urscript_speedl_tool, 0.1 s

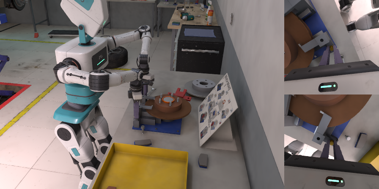R -32 829 1307, 0 100 0, 17 0 -99, 16. L 13 829 1538, 0 100 0, -85 0 53, 16. Base. Camera 909, 0 47 88, 100 0 0

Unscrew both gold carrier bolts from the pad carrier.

speedl(in_tool([0.000, 0.000, 0.000, -0.01, 0.00, -2.22]), a=5) # right
rq_move(255) # right
speedl(in_tool([0.001, 0.000, -0.003, 0.00, -0.01, -1.95]), a=5) # left
rq_move(255) # left
set_base([0.000, 0.000, 0.00])
